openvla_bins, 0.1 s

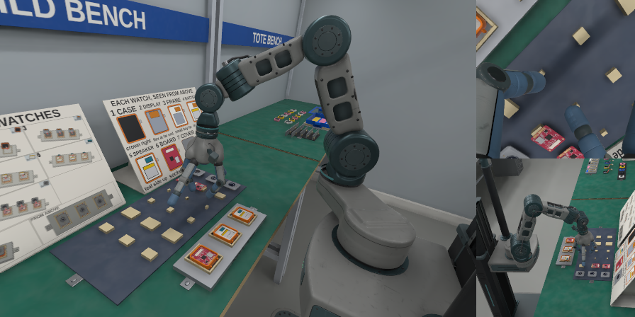R -106 89 707, -14 93 33, -88 -27 39, 37, tips 0 -28 157, 124 0 138, 0 28 157, -124 0 138. Base. Camera 1253, 9 -90 -42

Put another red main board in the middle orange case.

124 121 144 129 126 127 59 128 128 128 128 128 128 128 128 128 128 128 128 128 128 128
